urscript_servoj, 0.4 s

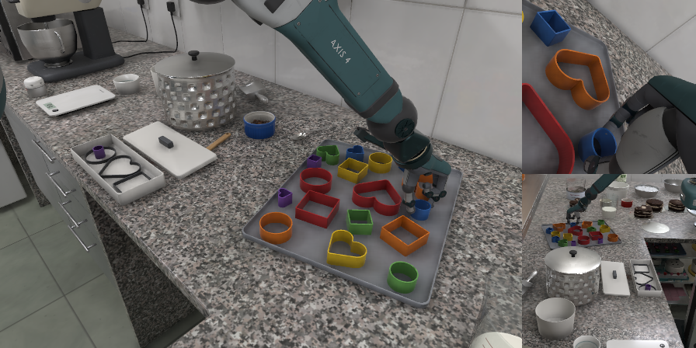R joints 17 90 48 6 -6, 753 -194 30, -2 -6 -100, 98 -20 0, 17, tips 15 24 124, 15 70 125, 7 43 70. Torso joints 906. Base. Camera 190 -519 498, 43 71 -56, 84 -53 -3
servoj([0.2881, 1.5644, 0.8309, 0.1017, -0.1110])
rq_move(209)
set_thumb([0.015, 0.024, 0.124])
set_index([0.015, 0.070, 0.125])
set_middle([0.007, 0.043, 0.070])
set_torso([0.906])
set_base([0.000, 0.000, 0.0000])

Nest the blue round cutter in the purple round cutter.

servoj([0.2876, 1.4795, 0.9276, 0.0897, -0.1106])
rq_move(247)
set_thumb([0.015, 0.029, 0.124])
set_index([0.015, 0.066, 0.124])
set_middle([0.007, 0.043, 0.069])
